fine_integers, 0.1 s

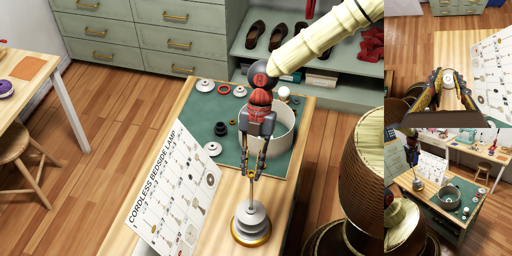R 478 244 342, 5 43 -90, 99 -12 0, 25. Base. Camera 385 994 1383, 21 -63 -75, -97 -21 -9
47755,24375,34155,-20990,-18656,-4708,2466,0,0,0

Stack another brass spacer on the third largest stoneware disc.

47746,24308,31583,-20990,-18665,-4711,1895,-4,3,0
